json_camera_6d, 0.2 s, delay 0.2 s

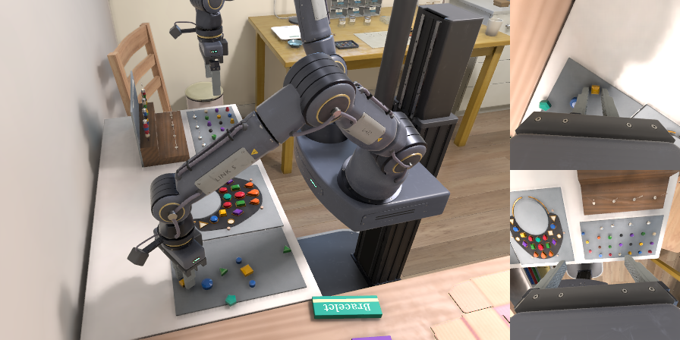R -118 -247 1085, 0 79 61, -26 -59 77, 110. L -147 226 815, 0 79 61, -68 -44 58, 23. Camera 1497, 0 -79 -61
{"right": {"position": [-0.118, -0.247, 1.085], "rotation": [-0.967, 0.155, -0.204, -0.256, -0.588, 0.768], "gripper": 0.110}, "left": {"position": [-0.147, 0.226, 0.815], "rotation": [-0.730, 0.420, -0.539, -0.684, -0.443, 0.580], "gripper": 0.023}}

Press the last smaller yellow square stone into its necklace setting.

{"right": {"position": [-0.118, -0.247, 1.085], "rotation": [-0.967, 0.155, -0.204, -0.256, -0.587, 0.768], "gripper": 0.110}, "left": {"position": [-0.147, 0.227, 0.817], "rotation": [-0.730, 0.420, -0.540, -0.684, -0.444, 0.579], "gripper": 0.023}}
